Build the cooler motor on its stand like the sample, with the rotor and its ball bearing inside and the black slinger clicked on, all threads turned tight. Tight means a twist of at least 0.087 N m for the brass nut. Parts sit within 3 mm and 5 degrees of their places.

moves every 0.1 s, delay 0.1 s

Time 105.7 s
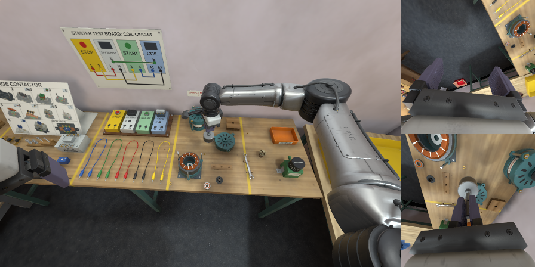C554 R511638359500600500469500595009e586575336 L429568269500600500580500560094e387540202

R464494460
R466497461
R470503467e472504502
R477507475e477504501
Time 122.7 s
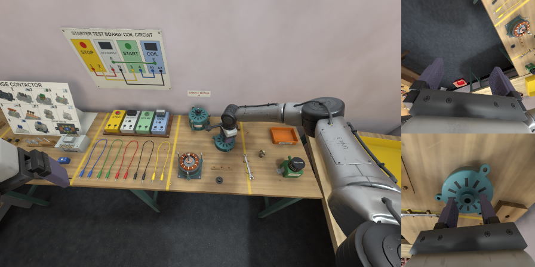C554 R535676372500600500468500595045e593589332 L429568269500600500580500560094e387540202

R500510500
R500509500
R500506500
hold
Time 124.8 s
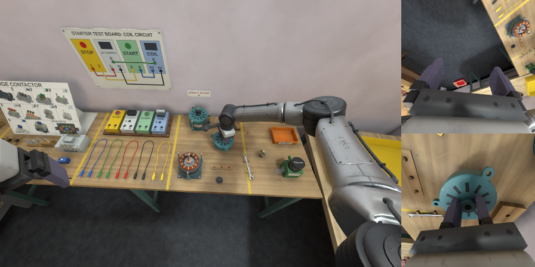C554 R530670368500600500471499596031e594588332 L429568269500600500580500560094e387540202

R468460475500504500500
R467462473499504500500
R466463473499504500500
R465464473500505500500
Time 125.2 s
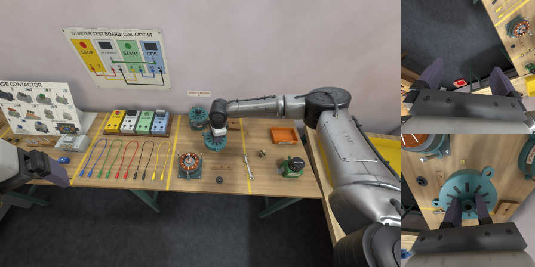C554 R519656359500600501476499597031e591581334 L429568269500600500580500560094e387540202

R465466472500505500500
R464468471500505500500e477489506
R462471470499505500500e472490506
R461476470500505500500e467491506
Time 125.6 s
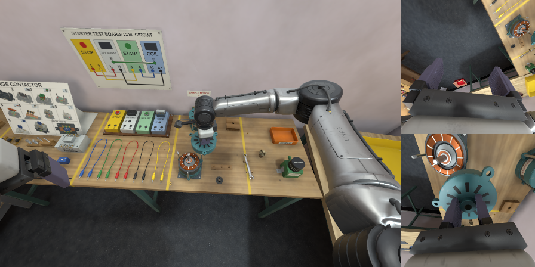C554 R503640346500600501484499599031e583578336 L429568269500600500580500560094e387540202

R464488471500505500500e467497504
R469501474500504500500e470503502
R480515484e479509500
R491526493e489514499
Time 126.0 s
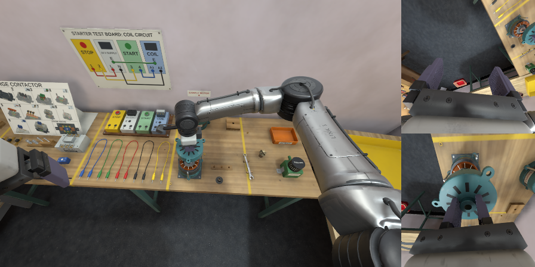C554 R488637335500600501490499599031e570576338 L429568269500600500580500560094e387540202

R499528499e496512499
R501525500
R500521501
R500519500
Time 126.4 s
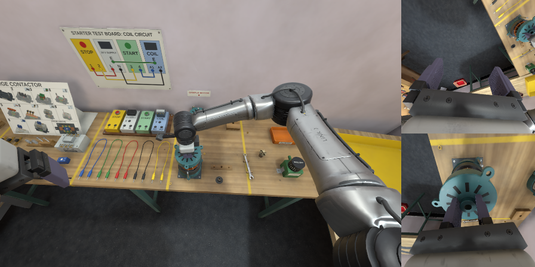C554 R487648334500600500490500599031e567580338 L429568269500600500580500560094e387540202

R500519500
R500518500
R500511500
R500503500
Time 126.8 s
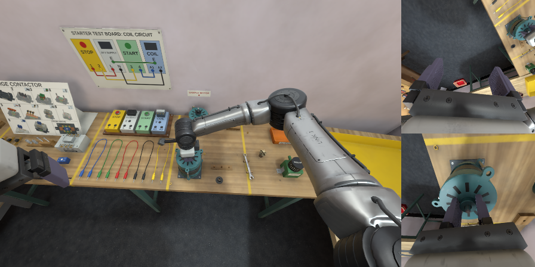C554 R487656334500600500490500599031e566585337 L429568269500600500580500560094e387540202

hold
hold
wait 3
R500502500500501501500
R501505500
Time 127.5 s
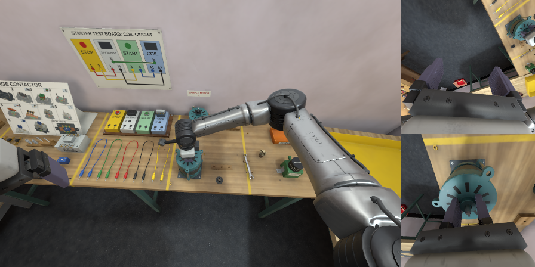C554 R487656334500600500490500599031e566585337 L429568269500600500580500560094e387540202

R501507499
R500507500
R500507500500500501500
R500507500
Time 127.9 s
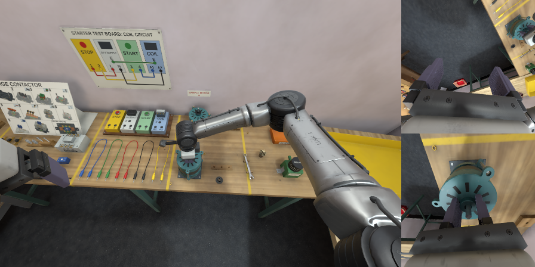C554 R488658334499600500491500600031e566587337 L429568269500600500580500560094e387540202

R500507500
R500507500
hold
hold
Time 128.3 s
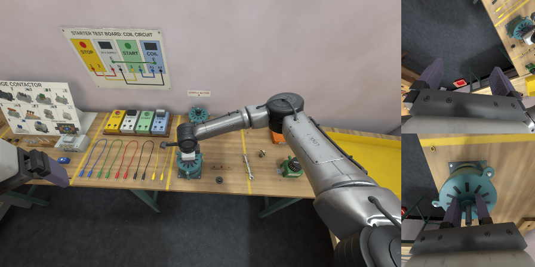C554 R488661333498600500491499600031e566589336 L429568269500600500580500560094e387540202

hold
R500501500500500500513
R500500500
hold
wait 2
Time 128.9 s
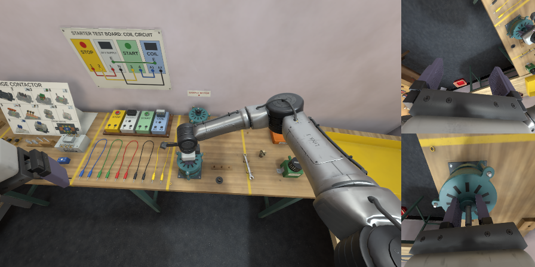C554 R488662333498600500491499600035e566589336 L429568269500600500580500560094e387540202

hold
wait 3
R500493500
R498485500500497500476
R484482499500484499500e485488502
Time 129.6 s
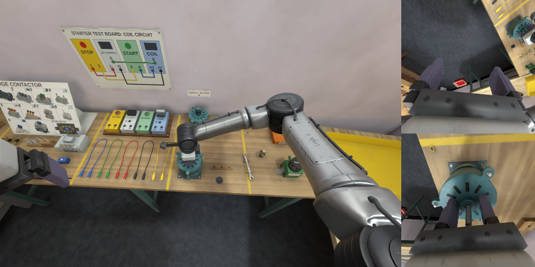C554 R488661333498600500491500600044e566588336 L429568269500600500580500560094e387540202

R470484495500469499500e470488501
R465486490501459500500
R470489486501456500500
R476494484500455500500
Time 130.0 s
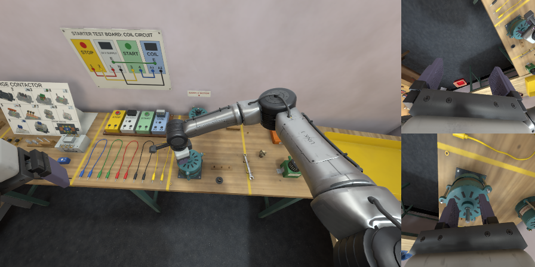C554 R480655332499600500462500593043e557584337 L429568269500600500580500560094e387540202

R478498483500454500500
R479505481500454500500e475500495
R482514480501455500500e474503494
R485527479500458500500e476512492
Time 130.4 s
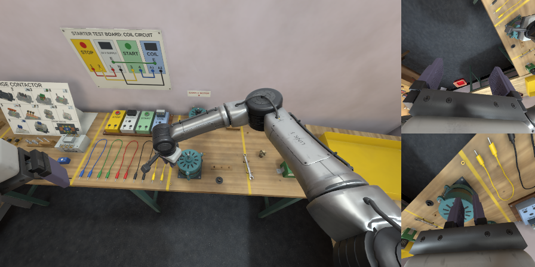C554 R469654325499600500410500544020e547584335 L429568269500600500580500560094e387540202

R490540480500462500500e481519491
R494547483500472500500
R499549487500482500500
R502543492500491500500
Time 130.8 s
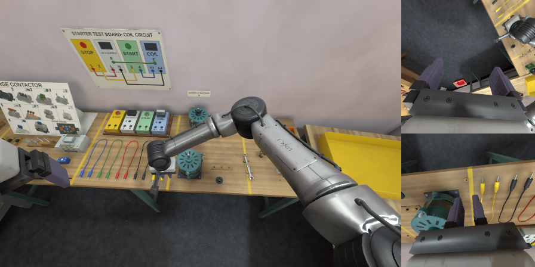C554 R464668317500600500400500493020e538590331 L429568269500600500580500560094e387540202

R503533495
R502518498500499500500
hold
hold
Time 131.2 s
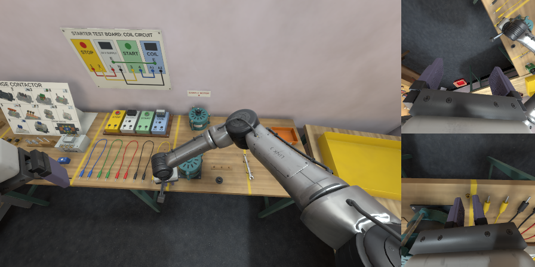C554 R465682314500600499401500484020e536599328 L429568269500600500580500560094e387540202

R500500500
hold
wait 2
R500507501500501500500
R500514501
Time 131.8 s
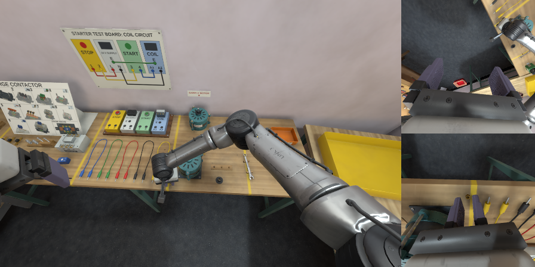C554 R465682314500600500401500484020e536599328 L429568269500600500580500560094e387540202

R501516500
R500512500
R500507500
hold
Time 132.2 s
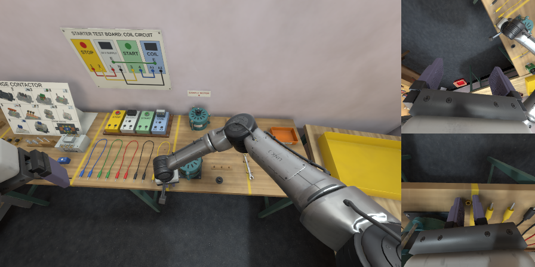C554 R465688314500600499401500485020e535602327 L429568269500600500580500560094e387540202

hold
R500500500501500500480
hold
hold
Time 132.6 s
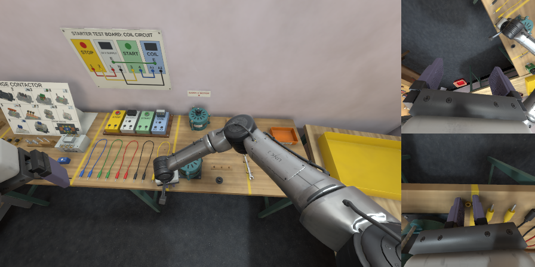C554 R465688314500600500401500485020e535603326 L429568269500600500580500560094e387540202

hold
hold
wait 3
R500498500
R499494502
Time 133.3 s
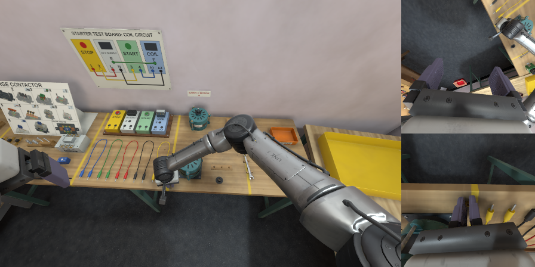C554 R465688314500600500401500485009e535603326 L429568269500600500580500560094e387540202

R492479510500493501500
R487464518500485500500e496476507
R492453521500473500500e500467511
R502452518500463500500e508467513
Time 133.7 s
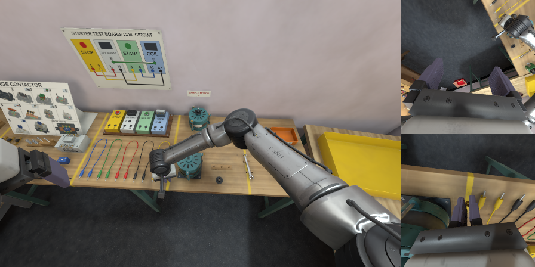C554 R461678319500600500404500471009e535598328 L429568269500600500580500560094e387540202

R513457513499458500500e518469514
R519463508499456500500e522472513
R524468504500455500500
R529474501501455500500
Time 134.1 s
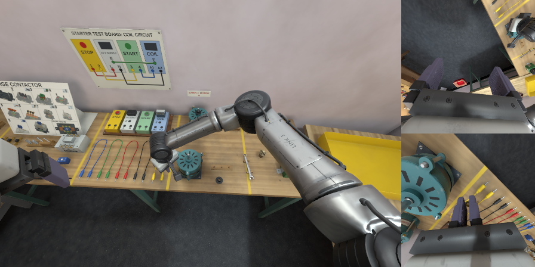C554 R467661324499600500437499422009e541584333 L429568269500600500580500560094e387540202

R536483495500456499500
R539492490500460499500
R535503486500471500500e527494504
R528512486500484500500
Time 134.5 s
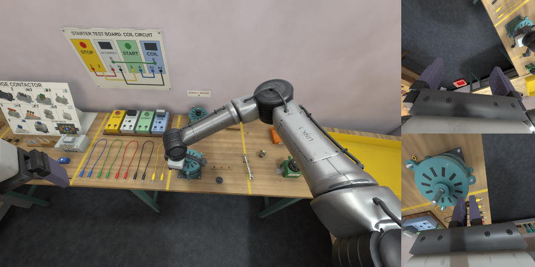C554 R481654321500600501491501400009e554578337 L429568269500600500580500560094e387540202

R516511490
R506505496500498500500
R500500500
hold
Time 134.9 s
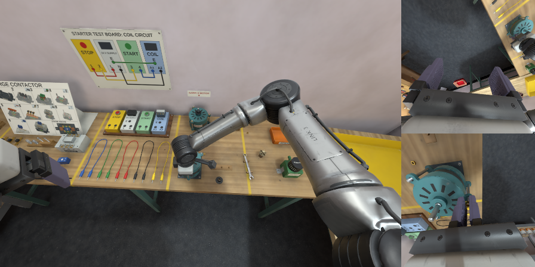C554 R487658318499600501501501400009e559578338 L429569269500600500580500560094e387540202

hold
hold
hold
R499503499499500499500
R499505499
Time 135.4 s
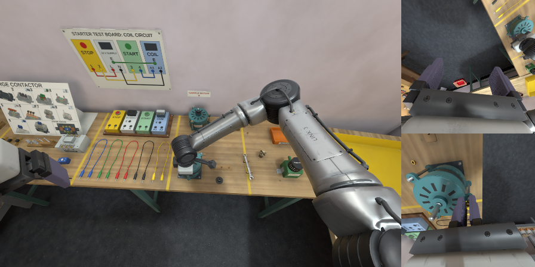C554 R487658318500600501501501400009e559578338 L429569269500600500580500560094e387540202

R499506499
R500505500
R500505500
R500504500
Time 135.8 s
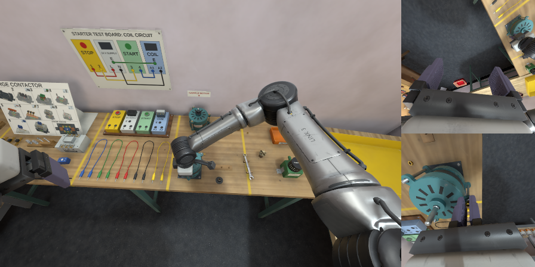C554 R487660318500600500501500400009e558580337 L429569269500600500580500560094e387540202

hold
hold
R500501501500522500500
R500501501500544500500
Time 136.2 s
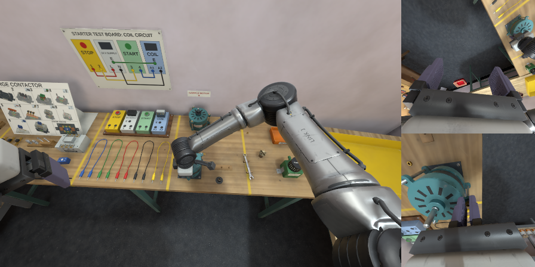C554 R487661318500600500499500400009e558580337 L429569269500600500580500560094e387540202

R500501500500555500500
R500501500500555500500e503508499
R500501500500555500500
R500501500500556500500
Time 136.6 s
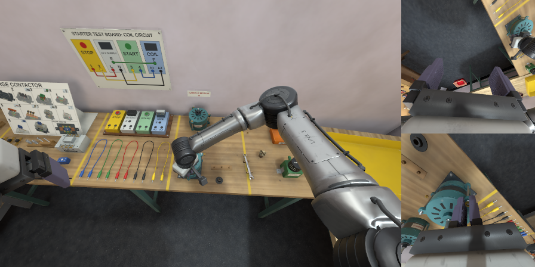C554 R487661318500600500431500428009e560583337 L429568269500600500580500560094e387540202

R500501500500556500500
R500501500500555500500e503507499
R500501500500555500500
R500501500500556500500
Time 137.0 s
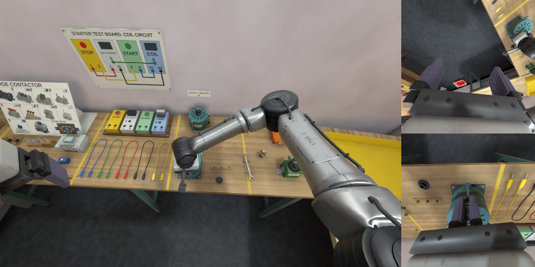C554 R487661318500600500400500498009e561587336 L429568269500600500580500560094e387540202

R500501499500556500500
R500501499500556500500e502508498
R500501499500555500500
R499501499500555500500
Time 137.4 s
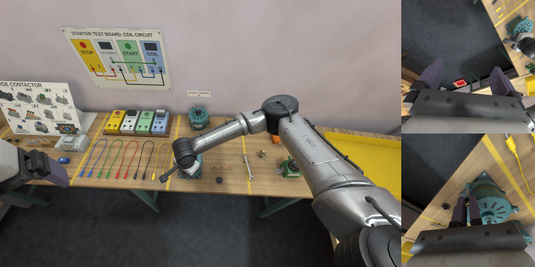C554 R487661318499600500428499570009e563590336 L429568269500600500580500560094e387540202

R499501499500555500500
R499501499499556500500e503508498
R499501499499556500500
R499501500500555500500
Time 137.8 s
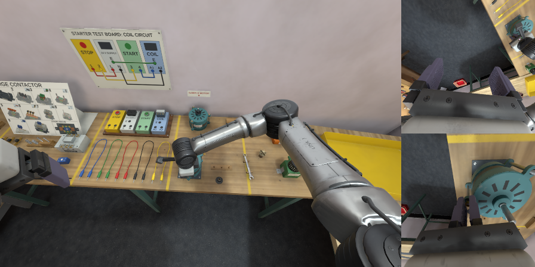C554 R487661318500600500499500600009e564594335 L429568269500600500580500560094e387540202

R499501500500555500500
R499501500500555500500
R499501500500555500500e502510497
R498501500500555500500
